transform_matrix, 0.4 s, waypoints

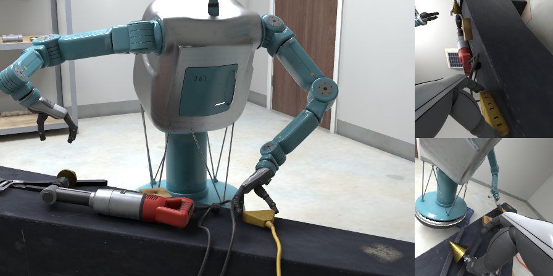R 238 -537 628, -24 8 -97, 41 91 -3, 66, tips 15 6 125, 21 87 125, 4 88 125. L 562 -25 411, 74 -15 -65, 11 99 -10, 96, tips 15 15 122, 21 -104 125, 3 -112 124. Camera 1961 -900 1101, -86 43 -27, 45 89 0
right matrix: -0.877 0.413 -0.245 0.238 0.406 0.910 0.082 -0.537 0.257 -0.027 -0.966 0.628; gripper: 0.066; thumb: 0.015 0.006 0.125; index: 0.021 0.087 0.125; middle: 0.004 0.088 0.125
left matrix: -0.663 0.106 0.741 0.562 -0.007 0.989 -0.147 -0.025 -0.749 -0.103 -0.655 0.411; gripper: 0.096; thumb: 0.015 0.015 0.122; index: 0.021 -0.104 0.125; middle: 0.003 -0.112 0.124

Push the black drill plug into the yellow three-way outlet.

right matrix: -0.876 0.418 -0.240 0.238 0.411 0.908 0.081 -0.537 0.252 -0.027 -0.967 0.628; gripper: 0.067; thumb: 0.014 0.006 0.124; index: 0.022 0.087 0.125
left matrix: -0.662 0.111 0.741 0.560 -0.003 0.989 -0.151 -0.023 -0.750 -0.102 -0.654 0.420; thumb: 0.015 0.014 0.122; index: 0.021 -0.108 0.123; middle: 0.006 -0.111 0.123
